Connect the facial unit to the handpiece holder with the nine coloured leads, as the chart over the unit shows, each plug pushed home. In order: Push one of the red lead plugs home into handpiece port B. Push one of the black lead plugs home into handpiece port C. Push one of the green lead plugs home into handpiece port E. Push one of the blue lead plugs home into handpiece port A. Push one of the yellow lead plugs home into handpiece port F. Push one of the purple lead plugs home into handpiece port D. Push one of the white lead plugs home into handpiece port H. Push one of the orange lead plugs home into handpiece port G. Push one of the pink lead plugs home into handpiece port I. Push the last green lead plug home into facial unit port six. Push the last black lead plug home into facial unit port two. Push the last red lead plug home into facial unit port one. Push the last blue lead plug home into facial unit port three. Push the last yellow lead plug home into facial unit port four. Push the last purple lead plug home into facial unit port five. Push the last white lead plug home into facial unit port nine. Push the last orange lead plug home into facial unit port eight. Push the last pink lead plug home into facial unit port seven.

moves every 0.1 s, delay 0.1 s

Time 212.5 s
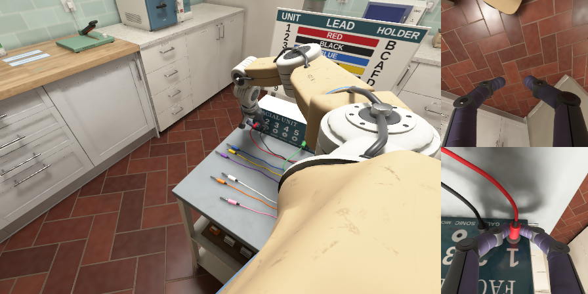C544 R538636429526589536419500558007t500488645i500512645e545547364 L395600218491600501492500400025t500521646i500480647e393508170 E445544

R507498507t500523488i500468481
R506498506t500524487i500467480
R502498501
R500497498
R499497498
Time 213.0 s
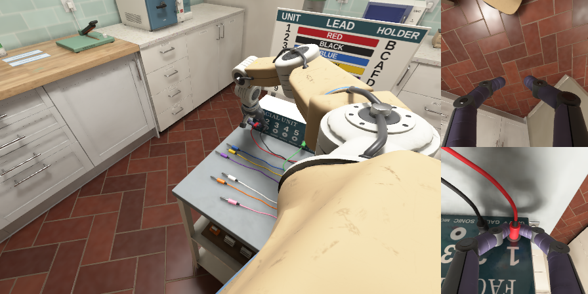C544 R539636430526589536419500558007t500488645i500512645e546547364 L395600218491600500492500400025t500521646i500480647e393508169 E445544

R499497498
hold
hold
Rt500512495i500482492
R500497498t500501500i500499500
Rt500498500i500502500
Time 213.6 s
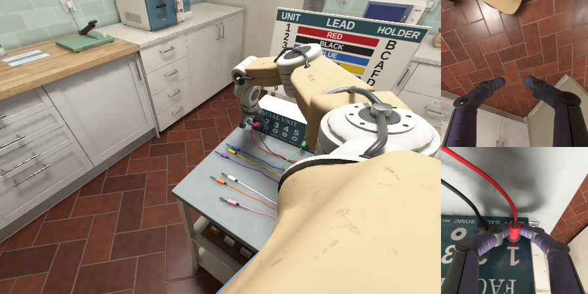C544 R538635429526589537419500559009t500487646i500512646e546547364 L395600217491600500492500400025t500521646i500480647e393508169 E445544

Rt500497500i500503500
Rt500498499
hold
hold
R500489498500498500500t500497500i500504500
R500481497500495500500t500496500
